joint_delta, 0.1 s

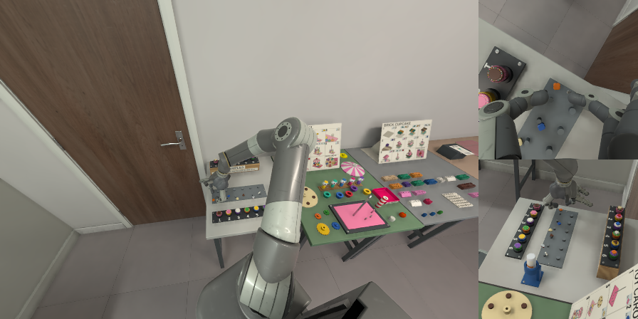R joints 56 51 48 109 -37 44 -14, 573 -75 41, 8 32 -94, 99 5 10, 31, tips 0 -28 157, 30 124 157, 0 26 160, -30 124 157. Torso joints 748. Camera 11 111 826, 64 -41 -66, -54 -84 0

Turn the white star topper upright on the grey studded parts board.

R514458484527520475559501t500499500i500500500m500500500r500500500
